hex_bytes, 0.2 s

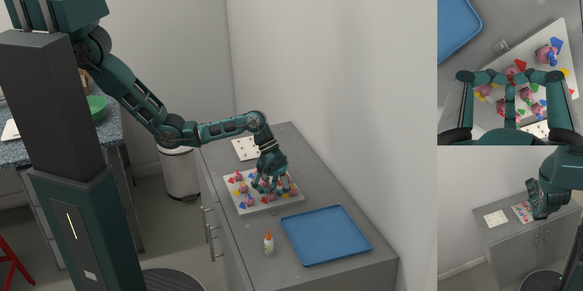R 74 901 1123, -5 100 -1, -66 -3 75, 12, tips 0 -14 136, 13 7 136, -13 7 136. Base. Camera 943, -6 53 84, 99 11 0

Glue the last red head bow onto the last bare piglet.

800800800800800800E908007F480782781A80D7E280F807800800800
